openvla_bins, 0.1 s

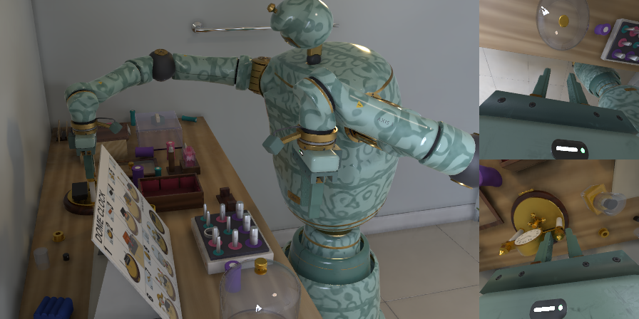R -416 33 1413, -2 91 42, 21 41 -89, 26. L 128 83 922, -2 91 41, -19 -41 89, 34. Base. Camera 1493, 1 -91 -42

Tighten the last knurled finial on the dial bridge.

128 128 128 128 128 128 0 128 128 128 128 128 128 78 128 128 128
